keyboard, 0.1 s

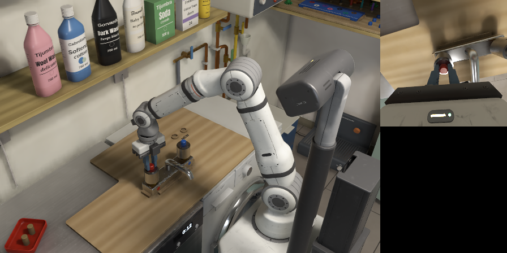R -143 1010 1100, 1 100 0, 76 -1 65, 21. Base. Camera 1147, 0 61 80, 100 0 0

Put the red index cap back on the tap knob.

> f1 x21
